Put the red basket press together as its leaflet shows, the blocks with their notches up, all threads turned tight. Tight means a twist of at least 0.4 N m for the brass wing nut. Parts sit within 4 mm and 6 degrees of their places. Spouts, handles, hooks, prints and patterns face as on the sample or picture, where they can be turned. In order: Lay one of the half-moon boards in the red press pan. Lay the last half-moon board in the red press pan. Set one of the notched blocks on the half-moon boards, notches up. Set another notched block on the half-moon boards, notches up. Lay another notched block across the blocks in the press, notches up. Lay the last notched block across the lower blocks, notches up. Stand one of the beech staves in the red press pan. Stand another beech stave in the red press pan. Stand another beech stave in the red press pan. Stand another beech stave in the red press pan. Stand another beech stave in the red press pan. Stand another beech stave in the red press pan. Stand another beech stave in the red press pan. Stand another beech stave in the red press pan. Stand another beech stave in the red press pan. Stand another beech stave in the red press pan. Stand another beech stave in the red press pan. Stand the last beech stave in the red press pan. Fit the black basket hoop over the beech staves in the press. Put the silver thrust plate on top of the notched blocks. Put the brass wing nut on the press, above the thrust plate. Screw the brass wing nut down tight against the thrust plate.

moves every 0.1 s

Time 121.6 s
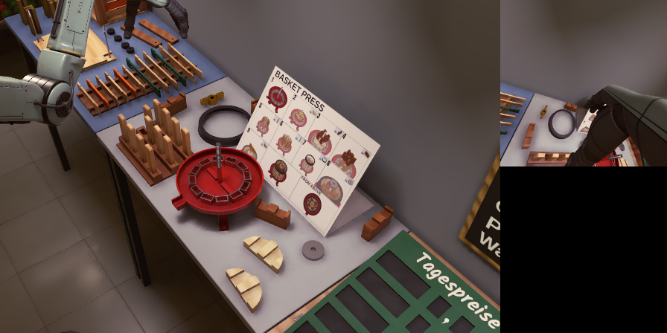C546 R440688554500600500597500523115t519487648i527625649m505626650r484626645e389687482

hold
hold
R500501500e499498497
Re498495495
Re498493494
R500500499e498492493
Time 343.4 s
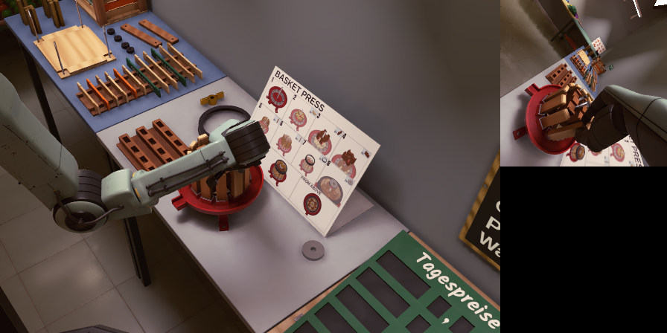C546 R493728473525594525447492584000t520544648i522570650m508554576r487551568e419701420

R496503505503498499500
R497504503
R499505502502499500500
R500506501
R500508500
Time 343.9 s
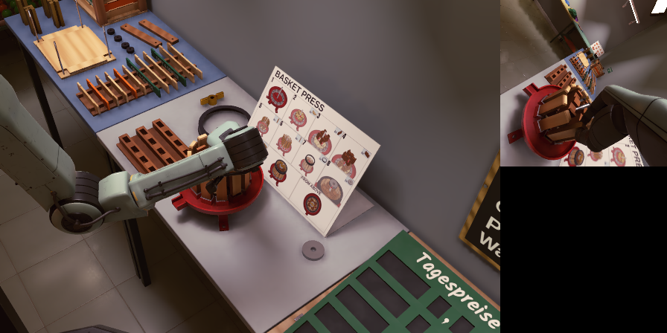C546 R492730474525592529445489583000t520544648i522570650m508554576r487551568e417702420

R500509500
R499510500
R499509500
R500507500
hold
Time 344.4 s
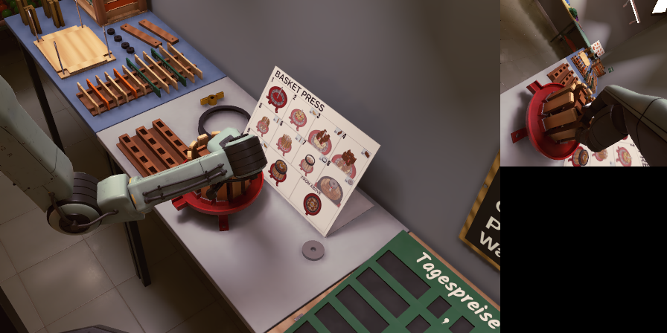C546 R492735474525592529445489583000t520544648i522570650m508554576r487551568e416702420

R500501499
hold
hold
R500500500500501500500t502509497i501491497
Rt501503499i501497499
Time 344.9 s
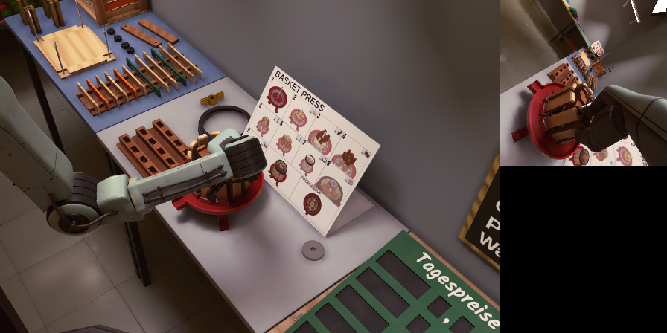C546 R492736474525592529445489583000t520544648i522570650m508554576r487551568e416702420

Rt500499500i500501500
hold
R500497500i500501500
R500494500t500499500
R500487500t500497500i500503500
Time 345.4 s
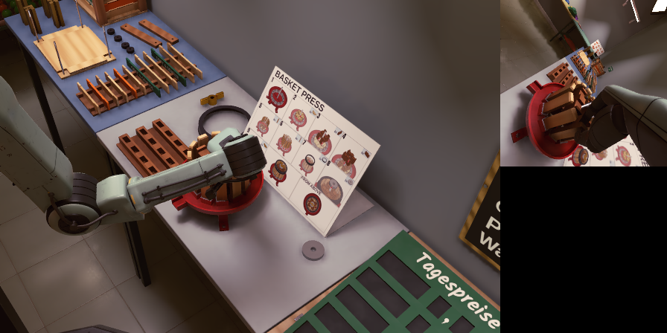C546 R492734474526592529445489583002t520542648i522572650m508554576r487551568e416702420

R500480500t500492500i499506500m500499503r500499503
R500477500t500494500i499505500m500497505r500498507
R500478500500499500500i499502500m500499509r500497508
R500485501m500501506r500499507
R500492501m500500504r500499505
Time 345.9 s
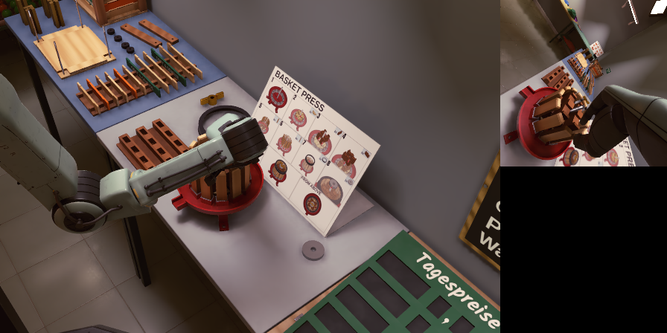C546 R492724474526592529445489583010t520535648i521577650m508552584r487548576e419701420

R500497500m500500503r500500503
Rr500500502
Rm500500503
Rm499500503
Ri500501500
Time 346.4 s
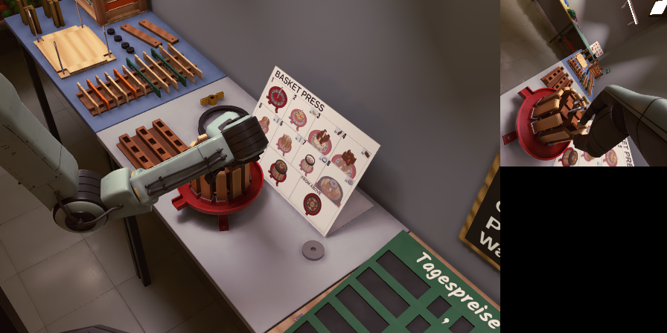C546 R492723474526592529445489583010t520535648i521577650m508552589r487548580e419701420

Rt500494502i500507502m499501506
Rt499480503i501521503m499506526
Rt500466502i504535501m499533551
Rt500464498i507535497m498560550
Rt501472496i507525496m502559529
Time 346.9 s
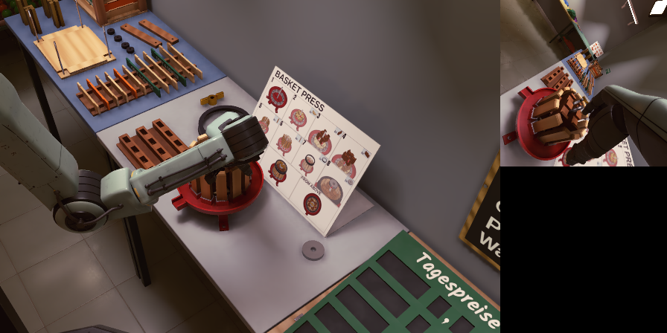C546 R492723474526592529445489583062t519508652i523607653m506571633r487548580e419701420

Ri506512497m502540507
Rt500493498m502519500
hold
hold
hold
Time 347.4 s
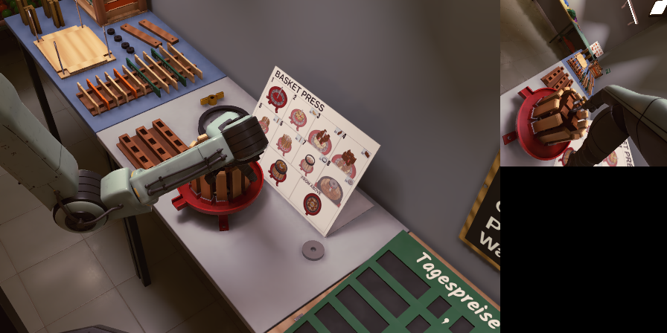C546 R492723474526592529445489583115t519487647i530621651m508626650r487548580e419701420

hold
R500496504499502500500t500507501i500501499m500497500
R500490511498505501500t500510501i500497499m500494500
R502477526497512501500t500512501i500495499m500491500
R503465541495519502500t500511500i500493499m500490500
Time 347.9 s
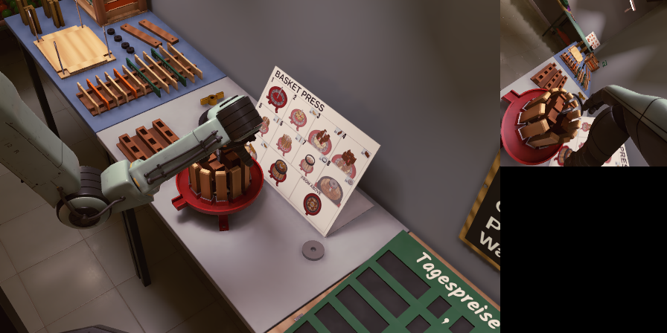C546 R493716482527594522457492590099t520499649i530615650m508618650r487548580e420701423

R503460549494523503500t500511500i501492499m500489500
R503458553494525504500t500511500i501491500m500489500
R504457555495526505500t500510500i500490500m500489500
R505456556495527505500t500511500i500490500m500490500
R505455557495527506500t500510500i500489500m500490500
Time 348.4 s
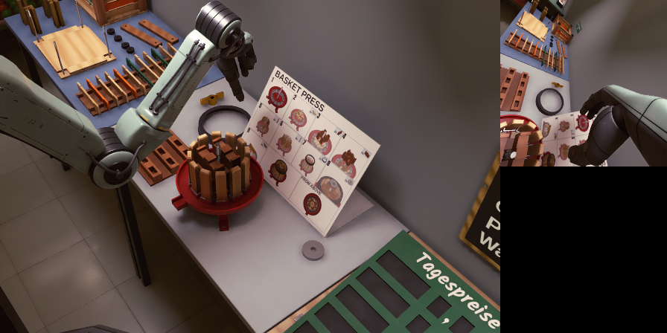C546 R495693510523597497505502600065t520516649i531599650m508600650r487548580e430693442

R505455557496527506500t500510500i500489500m500490500
R505457555497527506500t500509500i500489500m500489500
R505459552498525507500t500508500i500490500m500489500
R506459550498524507500t500509500i500490500m500489500
R506462547499524506500t500509500i500494500m500489500
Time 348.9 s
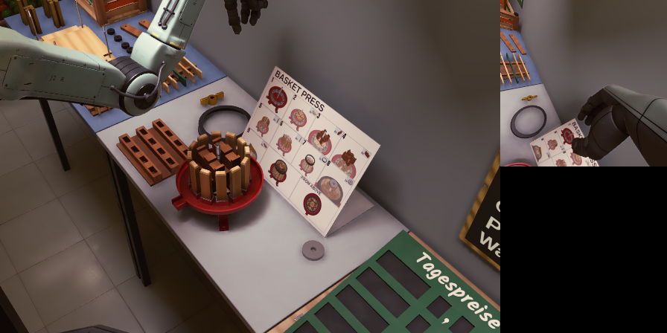C546 R497670539504599484551512585034t520530649i531582650m508583650r487548580e440670471

R505466546500523506500t500503500i500494500m500495500
R505471545500522506500t500503500m500497500
R505479541501521505500t500502499i500497499
R505489536501519504500t500501500i500499500
R505495533501518504500t500501500i500499500
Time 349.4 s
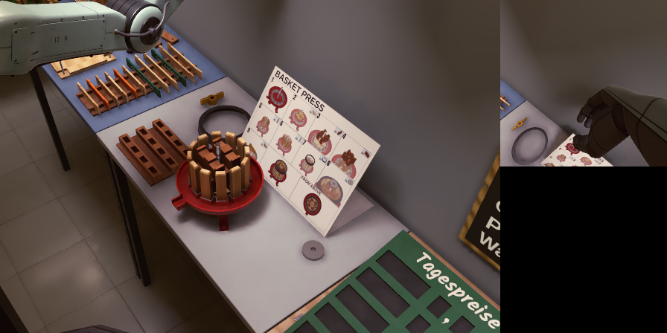C546 R498658562487598486578519559025t520534649i531578650m508578650r487548580e442645489

R504500528502515504500t500505499i499497500m500497499r500500498
R503507521502511503500t500501500i500499500m500499500r500499500
R502522511501506501500i500501500r500500501
R502535503r500500501
R501545499m500501500
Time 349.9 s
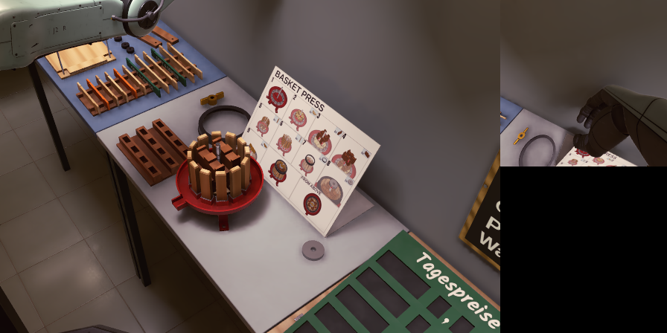C546 R499669570482598489585521548023t520535649i531577650m508577650r487548580e441638493

R501548499
R500550499
R500550499
R500549500
R500548500
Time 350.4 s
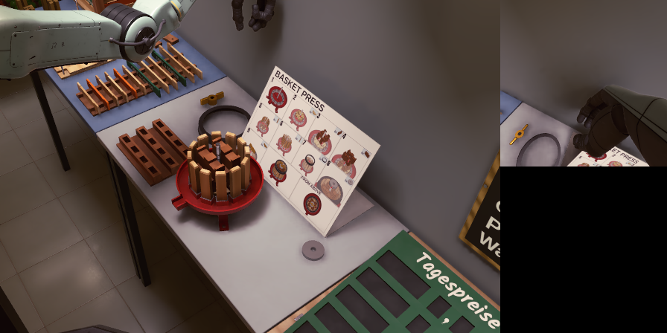C546 R499696570482598489585521548023t520535649i531577650m508578650r487548580e438650489

R500548499
R499549499
R500545500
R500540500
R500527500
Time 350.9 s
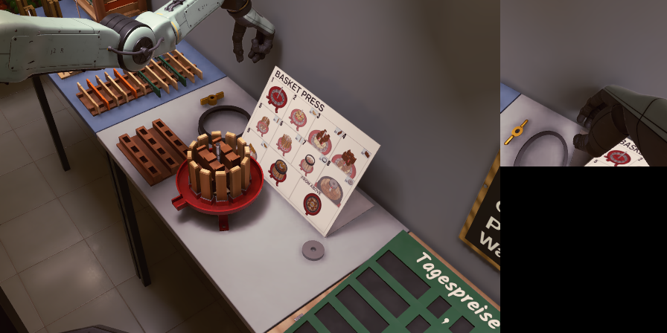C546 R499720570482598489585521548023t520535649i531577650m508578650r487548580e437655487

R500514500
R500505500
hold
hold
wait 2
R500501500
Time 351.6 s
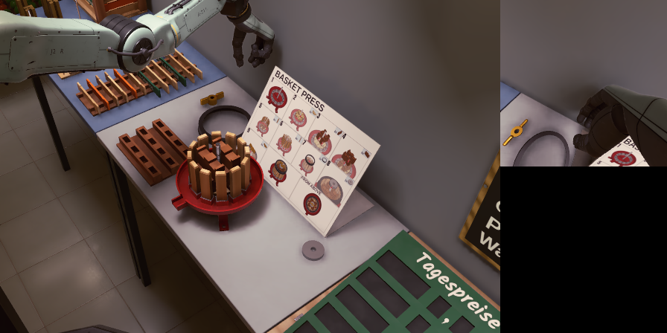C546 R499723570482598490585521548023t520535649i531577650m508578650r487548580e437655487

R500505500e500505500
R500510500e500512500
R500516500e500518499
R500522500e500520500
R500527500e501520500
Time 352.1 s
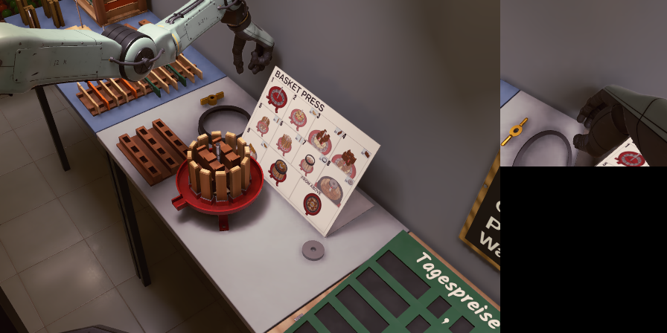C546 R499730570482598490585521548023t520535649i531577650m508578650r487548580e437662487

R500525500e501520500
R500520500e500521500
R500521499e500522499
R500520499e500521499
R500520500e500520500
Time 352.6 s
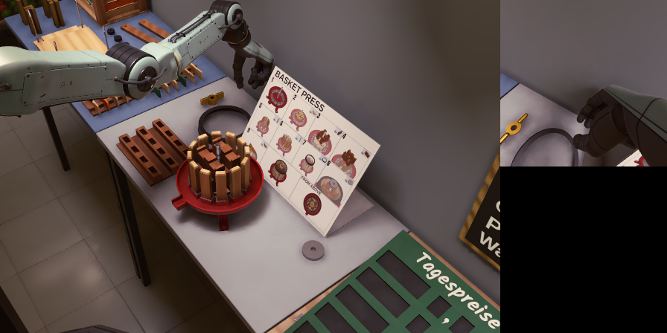C546 R499743570482598490585521548023t520535649i531577650m508578650r487548580e437673487

R500519500e500520500
R500519500e500520500
R500520500e500520500
R500520500e500521500
R500521500e500522500
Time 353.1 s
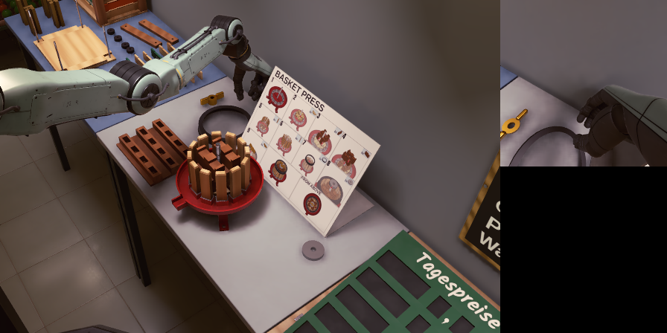C546 R499754570482598490585521548023t520535649i531577650m508578650r487548580e437685487

R500521500e500522500
R500521500e500522499
R500518500e500522499
R500514499e500522499
R500508500e500514499
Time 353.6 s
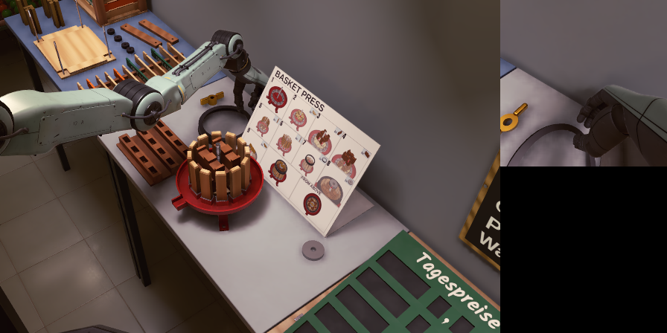C546 R499764570482598490585521548023t520535649i531577650m508578650r487548580e437697487

Re500504500
R500500500
hold
hold
hold
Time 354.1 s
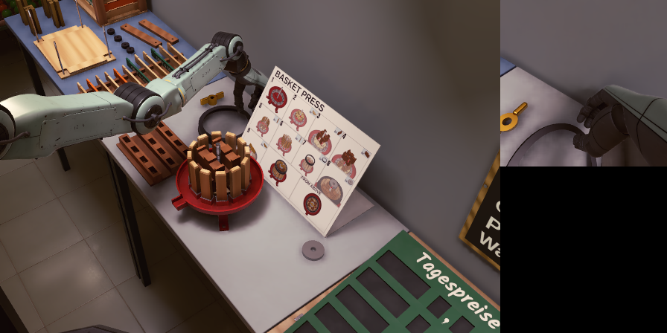C546 R499765570482598490585521548023t520535649i531577650m508578650r487548580e437698487

R500503499500499500500
R500506499
R500512499501499501500
R500516500
R500515500500500500500
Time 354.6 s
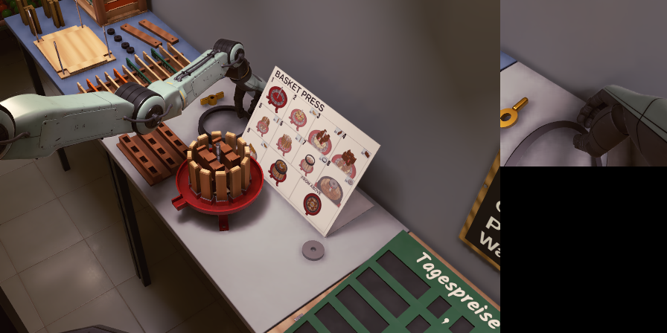C546 R499771570481598490584521549023t520535649i531577650m508578650r487548580e437698487

R500509500
hold
hold
hold
hold
Rt500503500i500497500m500497500
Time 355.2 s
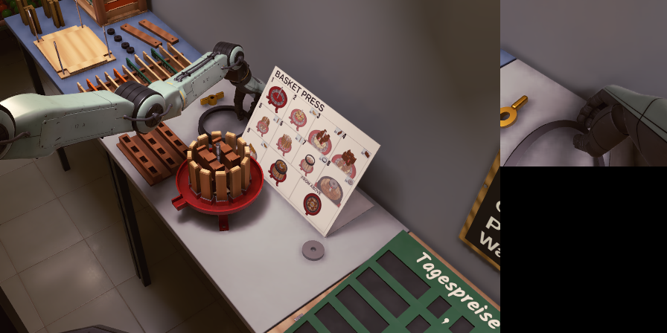C546 R499772570482598490584521549023t520535649i531577650m508578650r487548580e437697487

Rt500505500i500495500m500495500
hold
Rt500504500i500495500m500495500
Rt500504500i500495500m500495500
Rt500504500i500495500m500495500
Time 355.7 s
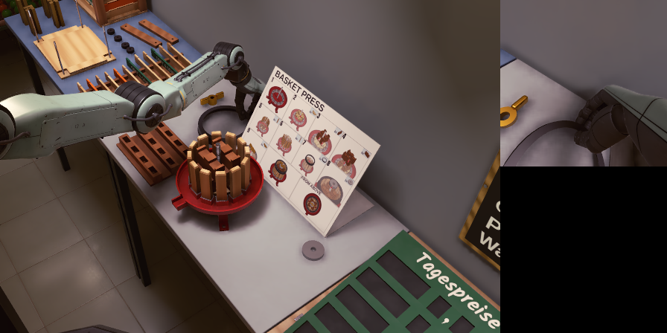C546 R499772570482598490584521549010t520541649i531570650m508570650r487548580e437697487

R500500500t500501500i500499500m500500499
Rt501510497i499496498m500497498r500500498
Rt502520493i498492496m500493496r500500496
Rt502525490i498488495m499489495
R500499500r500500496
R500498500r500500497
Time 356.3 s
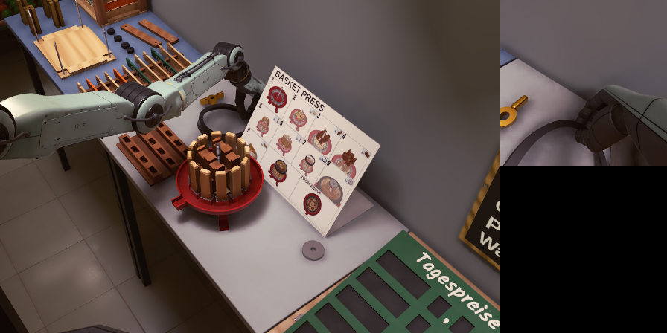C546 R499773570482598490584521549005t520545648i531568649m508569649r487548575e437697487

R500495500i498489496r500500497
R500492500t502520492m500490496r500501497
R500489499
R500485499t501515495i498491497r500501497
R500486500
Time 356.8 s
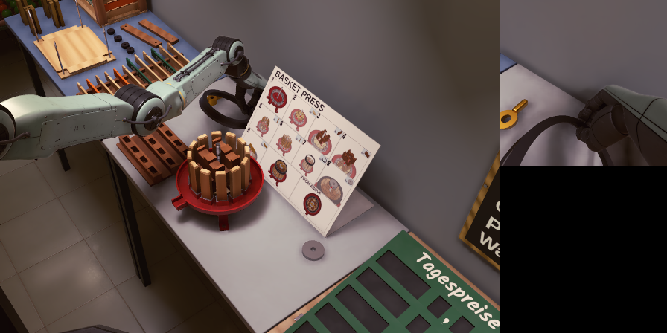C546 R499767570482598490585520549000t521550646i530566649m508566648r487550570e437699486

R500488500t501516494i498490496m499492496r500501497
R500491500
hold
Ri498489496m500491496r500502499
hold
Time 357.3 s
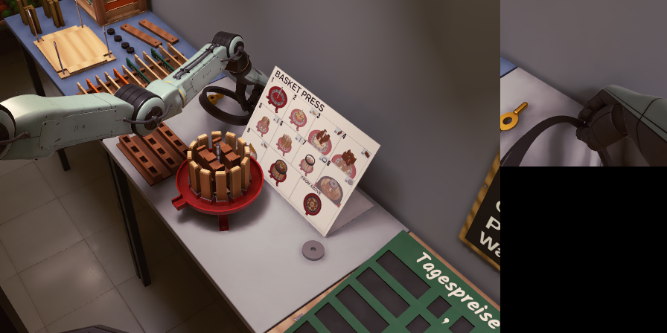C546 R499765570482598490584521549000t521550646i530566649m508566648r487552567e437699487

hold
hold
Rt500513495i498491497m499493497
R500500499t499510496i498493497
Rt499509497i499493498m499494498
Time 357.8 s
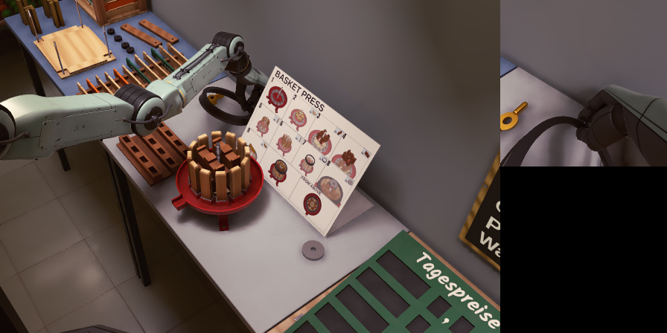C546 R499765570482598490584521549000t520549647i530565649m508566648r487552567e437699486

R500500500t499508497i499494498m499495498
R499500500t500508497i499495498m499496498
R499500500t500508497m500496498
Ri499496498
Rt500508498m500497499
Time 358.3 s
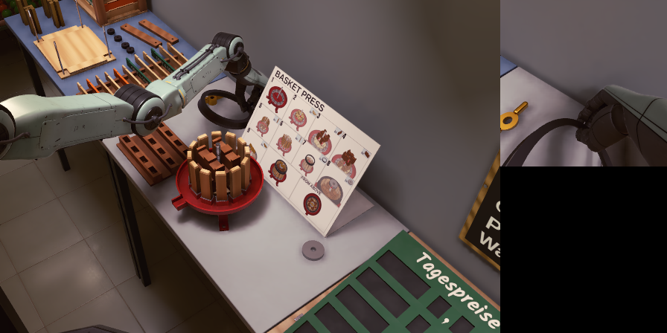C546 R499765570482598490584521549000t520547647i530565649m508566649r487552567e437699487

Ri500496499
hold
Ri499496499
hold
R500500499
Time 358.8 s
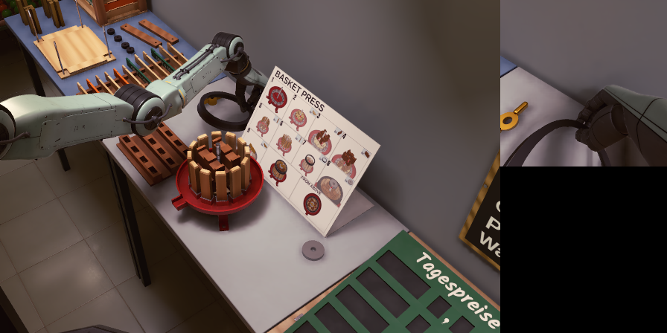C546 R499765570482598490584521549001t519546648i530566649m508567649r487552567e437699487

hold
hold
hold
Rt500507498i500497499m500497499
R500500500t500506498i500498499m500498499
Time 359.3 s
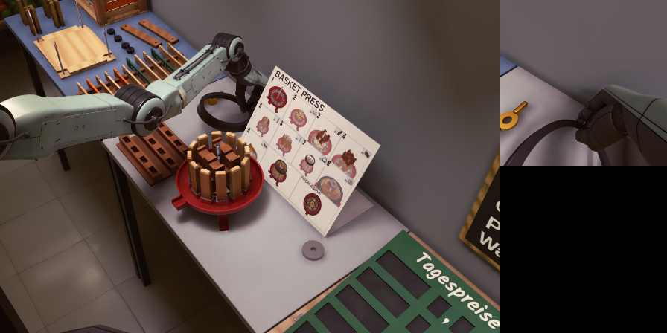C546 R499765570482598490584521549002t519545648i530566649m508567649r487552567e437699486

Rt500506498
R500500500t500505498i500498499
Ri500498499m500498499
R500500499t501507498
Ri499498500r500499501
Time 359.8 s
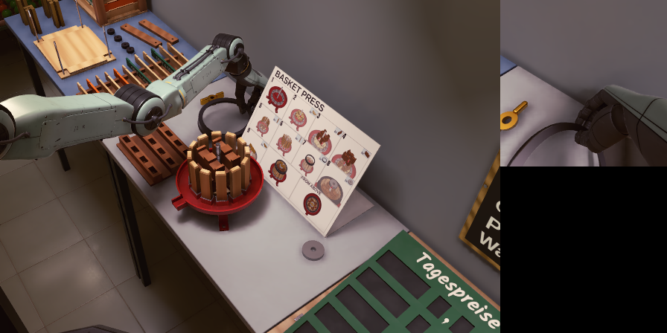C546 R499766570482598490584521549008t519541649i531568650m508569650r487552567e437699486

Rt502508498
hold
hold
R499499500
Rr500500501
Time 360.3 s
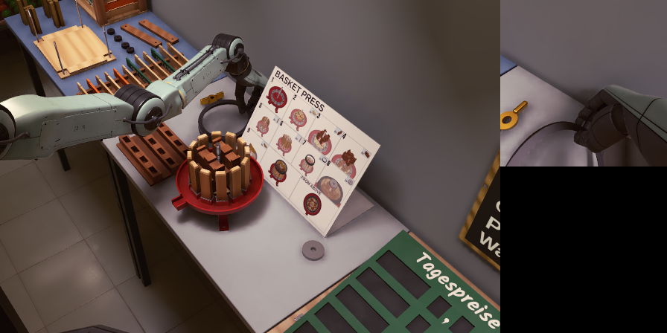C546 R499766570482598490584521549010t520540649i531569651m508569650r487551568e437699486

Rm500497499
hold
hold
R500500500
R500502500
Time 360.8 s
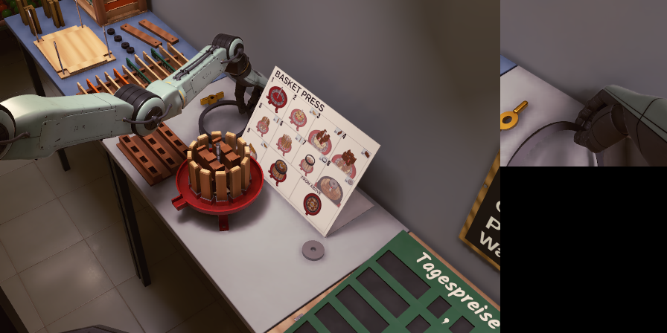C546 R499766570482598490584521549010t520540649i531569651m509570650r487551569e437699487

R500506500
R500509499
R500511499
R500510500
R500507500
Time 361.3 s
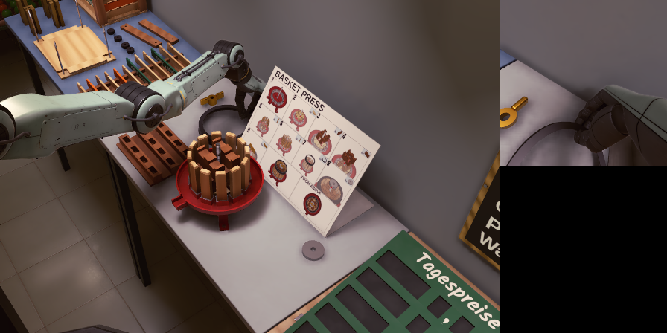C546 R499772570482598490584521549009t520542649i531569651m509570650r487551569e437697487

R500503500
hold
R500500500
hold
hold
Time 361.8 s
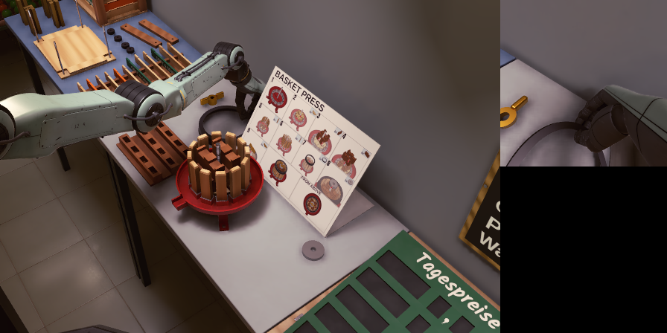C546 R499772570482598490584521549008t520542649i531569651m509570650r487551569e437697487

R500498500m499495498
R500497499t500509497i499495498r500500499
R500494499
R499491499
R499487500t501509498
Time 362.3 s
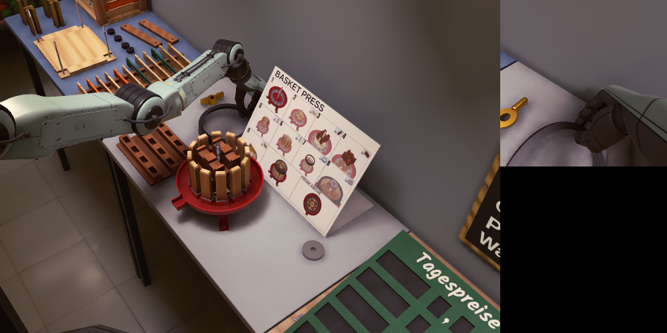C546 R499770570482598490584521549009t520542649i531569650m508570650r487551568e437698487

R500485500
R500486500
R500490500
R500495500499499501500
R500497500i500497499
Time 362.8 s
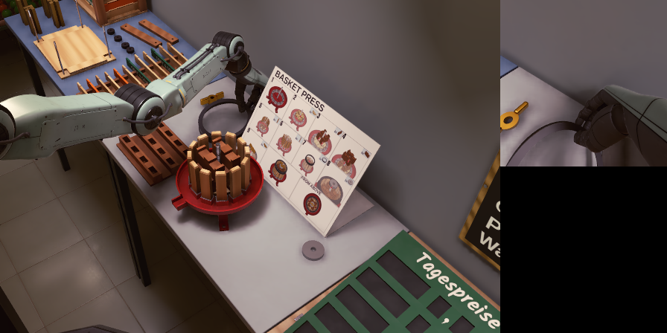C546 R499765570482598489584521550010t520540649i531569650m508570650r487551568e437698487

hold
hold
hold
R500498499t501515495i499494498m500493497
Rt501517495
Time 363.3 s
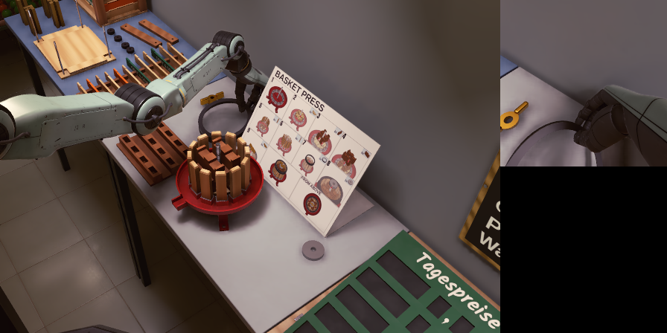C546 R499764570482598489584521550009t520541649i531569650m508570650r487551568e437698487

R500496500
R500493500i498494498m499492496
R500491500t501515495
R500492499
R500495499
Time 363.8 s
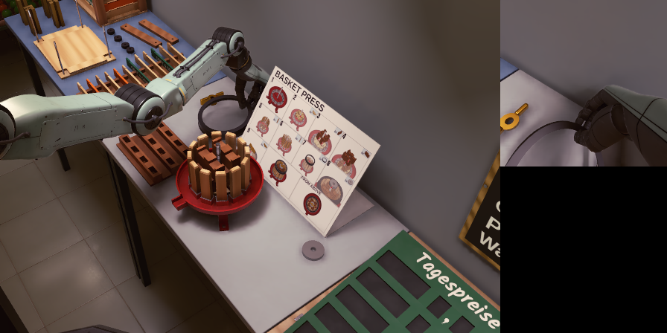C546 R499761570482598489584521550009t520542649i531569650m508570650r487551568e437698487

hold
hold
hold
hold
R500497500
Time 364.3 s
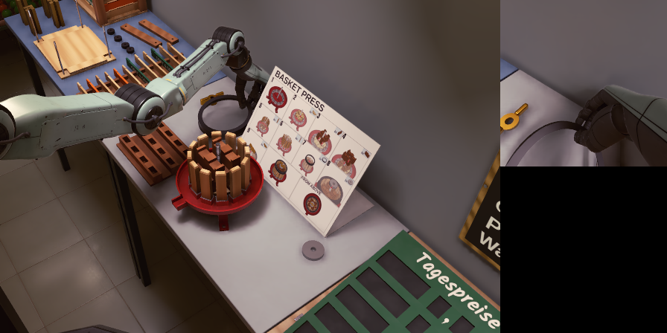C546 R499761570482598489584521550009t520542649i531569650m508570650r487551568e437698487

R500491500e499492500
R500484500e499485500
R499477500e499481500
R499477499e500481500
R500480499e500481500
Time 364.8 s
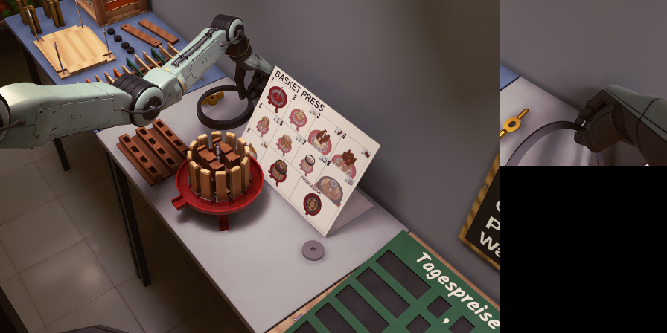C546 R499752570482598490584521550008t520542649i531569650m508570650r487551568e437692487

R500483499e500481500
R500482500e500481500
R500482500e500481500
R500482500e500481500
R500482500e500482500
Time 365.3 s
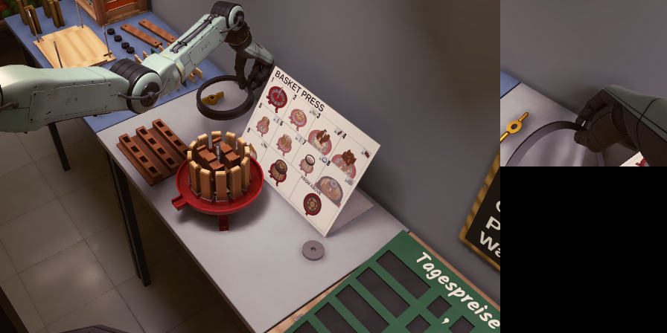C546 R499742570482598489584521550009t520542649i531569650m508570650r487551568e437682487

R500483500e500483500
R500485499e499483500
R500485499e499482500
R500488499e500481500
R499494500e500487499
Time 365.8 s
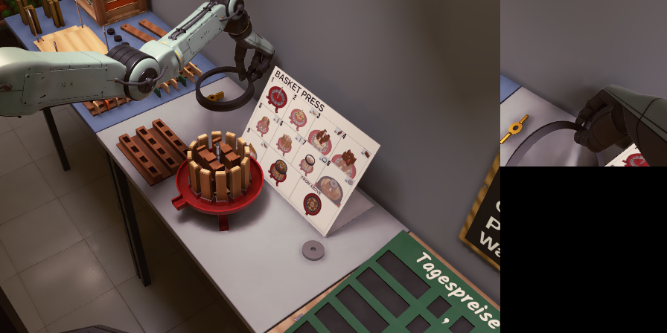C546 R499734570482598489584521550009t520542649i531569650m508570650r487551568e437673487

R500498500
hold
hold
hold
R499495499
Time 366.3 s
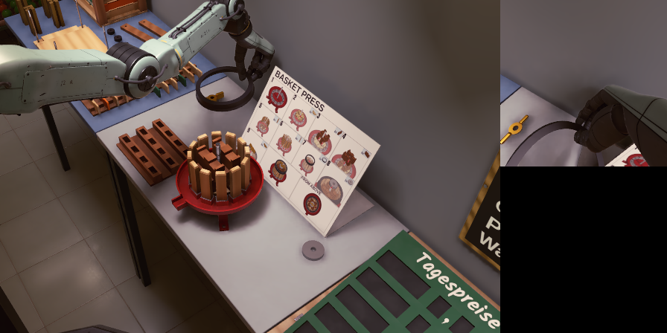C546 R499734570482598489584521550009t520542649i531569650m508570650r487551568e437672487

R499490499
R499480500
R500470499
R500464499
R499464497
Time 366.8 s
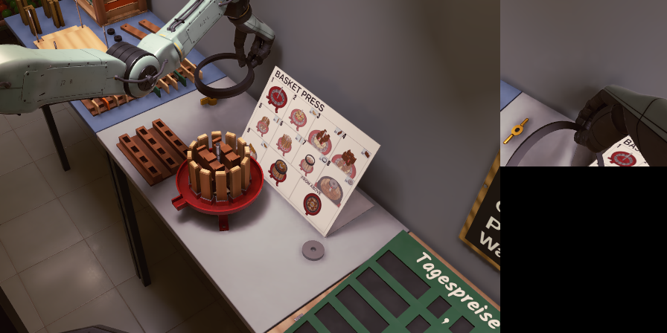C546 R499721569482598490584521550009t520542649i531569650m508570650r487551568e437671487

R498472488499499501500
R498482477499497501500
R497492466498494502500
R497497458498493502500
R496500451498492502500t500515495
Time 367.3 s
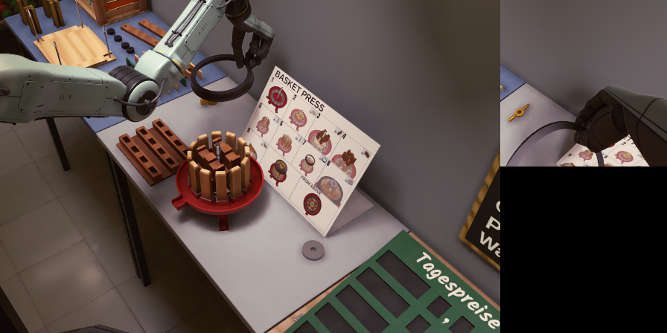C546 R498714553482598487579522557008t520542649i531569650m508570650r487551568e437681479

R494501444497491503500
R494501440497491503500
R494501438497491503500
R494503439497490503500
R494506441497490503500
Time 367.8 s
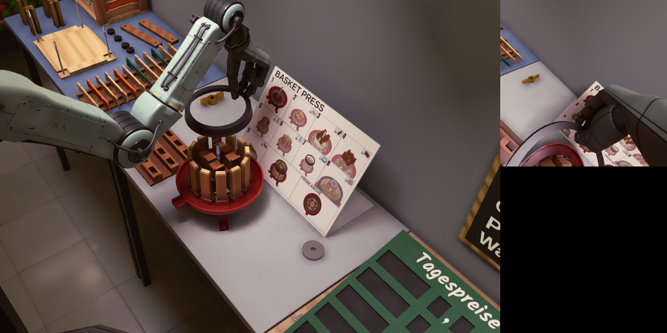C546 R494714520483597481568526569008t520542649i531569650m508570650r487551568e435698461

R495514449496492502500
R496525461497494502500
R498527476498496502500
R499519489
R500509497
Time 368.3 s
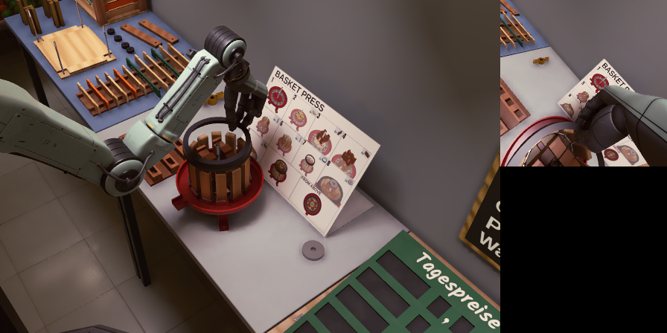C546 R493725505483596477561529573008t520542649i531569650m508570650r487551568e430706449

R500504499
hold
R500499500499500500500
hold
hold
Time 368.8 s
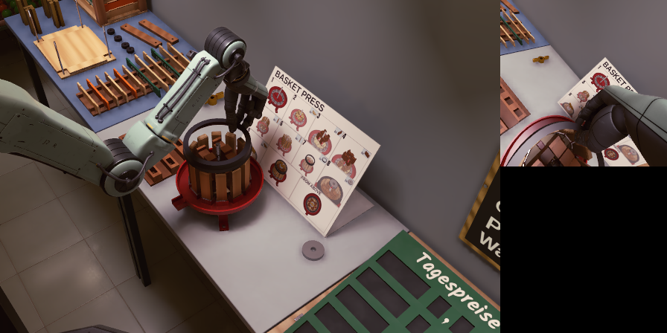C546 R493726505483596476561529573008t520542649i531569650m508570650r487551568e430706449

hold
R500500500
R501500499
R502503499
R502506499500500500500
